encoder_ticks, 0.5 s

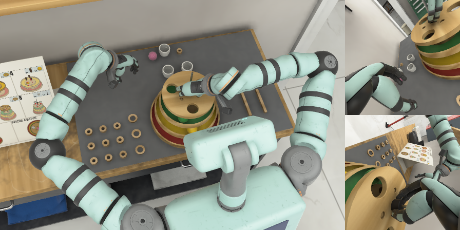R joints 105 66 -64 131 93 -77 39, 478 -59 198, 44 -15 -89, 32 95 0, 19, tips 12 22 104, 20 54 105, 6 54 105. L joints 100 59 -63 84 129 -78 2, 611 106 184, 0 0 -100, -39 92 0, 44, tips 12 -11 105, 20 -68 106, 5 -67 105. Torso joints 136. Base. Camera -42 256 1226, 40 -20 -89, -36 -93 5
3246,2801,1320,3543,3105,1168,2489,19,12,22,104,20,54,105,6,54,105,3182,2715,1333,3004,3513,1164,2069,44,12,-11,105,20,-68,106,5,-67,105,136,0,0,2048

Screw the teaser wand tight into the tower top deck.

3498,2626,1085,3478,3243,794,3223,4,15,38,99,19,47,103,5,47,102,3182,2715,1333,3004,3513,1164,2069,44,12,-11,105,20,-68,106,5,-67,105,135,0,0,2048
